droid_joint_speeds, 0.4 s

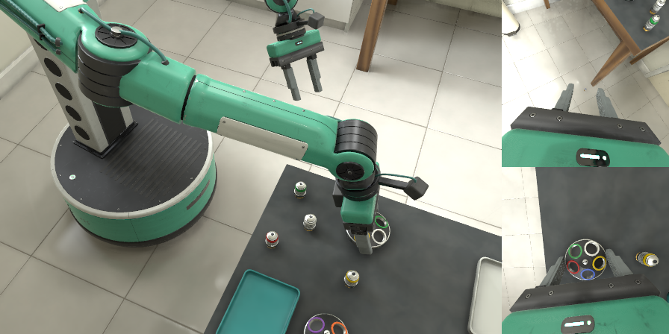R joints 84 14 -104 34 -82 59 5, 875 -207 816, 30 9 -95, 26 -96 -1, 80. L joints 114 10 -147 108 31 -28 -67, 622 36 826, 54 -30 -79, -50 -87 -1, 45. Torso joints 584. Camera 912 -669 1548, -32 51 -80, 85 52 0

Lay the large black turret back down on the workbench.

[0.01, 0.01, 0.00, 0.02, 0.00, 0.01, 0.01, 0.10, -0.02, 0.19, 0.00, 0.05, -0.13, 0.06, -0.12, 0.59, -0.002]
